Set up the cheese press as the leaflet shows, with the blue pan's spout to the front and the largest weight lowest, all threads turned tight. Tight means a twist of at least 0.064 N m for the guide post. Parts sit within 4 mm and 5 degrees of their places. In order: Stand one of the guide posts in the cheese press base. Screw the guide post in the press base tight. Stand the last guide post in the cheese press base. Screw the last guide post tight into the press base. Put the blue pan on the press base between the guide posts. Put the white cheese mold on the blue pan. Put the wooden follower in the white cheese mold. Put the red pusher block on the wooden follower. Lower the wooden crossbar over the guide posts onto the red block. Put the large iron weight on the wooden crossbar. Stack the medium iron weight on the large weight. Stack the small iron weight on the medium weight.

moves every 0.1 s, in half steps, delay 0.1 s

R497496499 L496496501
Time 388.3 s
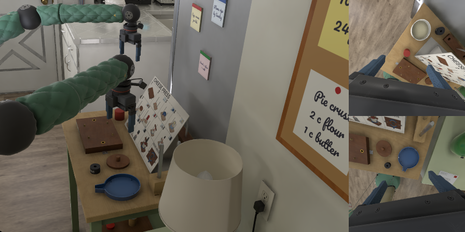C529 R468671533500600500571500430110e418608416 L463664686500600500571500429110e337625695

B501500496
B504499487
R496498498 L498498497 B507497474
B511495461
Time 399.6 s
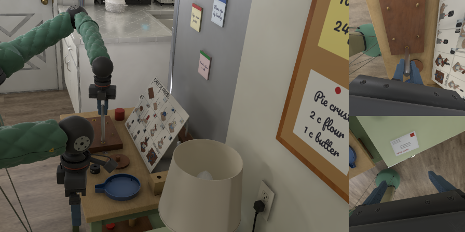C529 R454671427500600500515500401110e344608363 L443700600500600500599500484015e391627714

L498496501500608500500e511518498
L498496501500608500500
L498496501500608500500e511516498
L498496501500606500500
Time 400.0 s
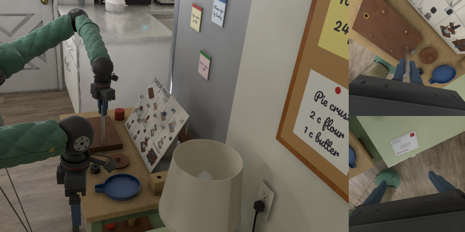C529 R454671427500600500515500401110e344608363 L443700600499600500558500419015e392630715

L498496501500606500500e511516498
L498496501500610500500
L498496501499608498500e508516497
L498496501499608498500
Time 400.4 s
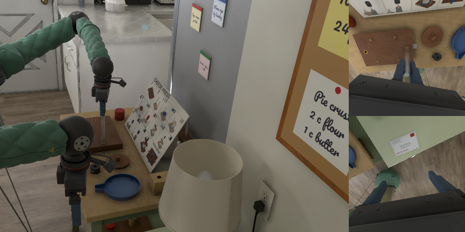C529 R454671427500600500515500401110e344608363 L443700600499600500485500401015e393634716

L498496501499608498500e508516497
L498496501499606498500
L498496501499600498500
L498496501499564498500e506514498
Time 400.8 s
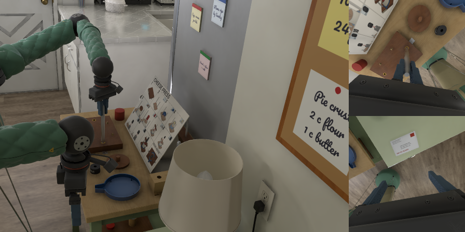C529 R454671427500600500515500401110e344608363 L443700600500600500421500439015e394637716

L498496501499526498500
hold
hold
L498498501500500500510
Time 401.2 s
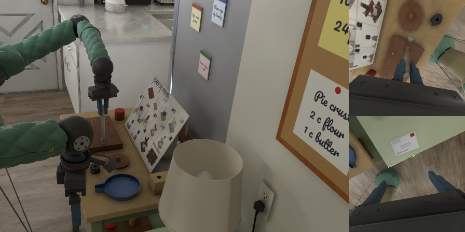C529 R453671427500600500515500401110e344608363 L443700600500600500414500448015e394638716

L498498501500500500507
hold
hold
L497498502499492498500
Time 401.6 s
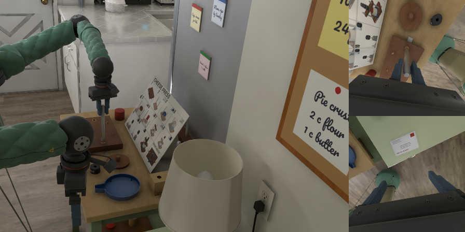C529 R454672427500600500515500401110e344608363 L443700600500600501414500448022e394638716

L497498502499456498500e502494496
L498498501500416500500
L497496499500398500500e506486491
L497498499500394500500
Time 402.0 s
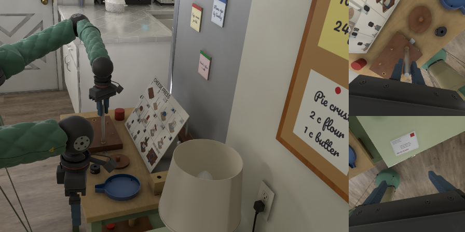C529 R453671427500600500515500401110e344608363 L443700600500600500450500413022e394635716

L498498501500392500500e503482493
L498498504500392500500
L497496502499392498500
L497498502499390498500e501486494
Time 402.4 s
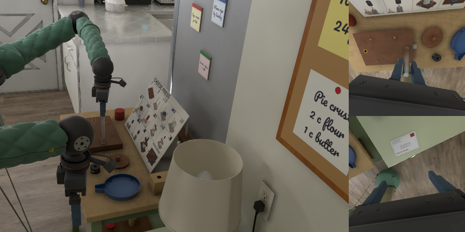C529 R453671427500600500515500401110e344608363 L443700600500600500526500403022e393632715

L498498501500392500500
L498496501500394500500e503482493
L498498501500392500500
L497498502500392500500e502482492
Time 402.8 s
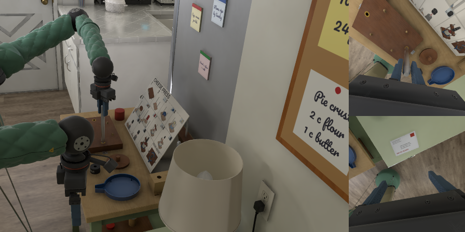C529 R454672427500600500515500401110e344608363 L443700600500600500587500451022e392628714

L496498501500392500500
L496496501500390500500e502480492
L498496501499392498500
L498498501499392498500e502482492
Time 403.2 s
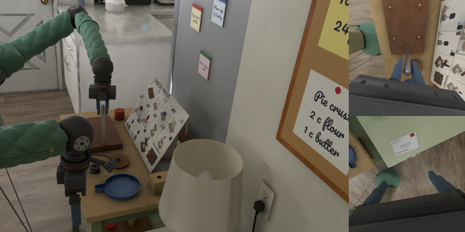C529 R453671427500600500515500401110e344608363 L443700600500600500596500527022e391624714

L498498501500394500500
L498496501500392500500e504476488
L497498502500390500500
L497498502500392500500
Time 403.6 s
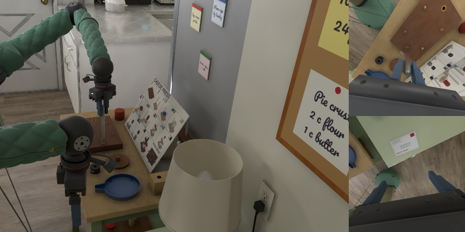C529 R454671427500600500515500401110e344608363 L443700600500600500550500587022e390620712

L497498502500390500500e504480488
L498498501500392500500
L498496501500394500500e503474486
L497498502500392500500
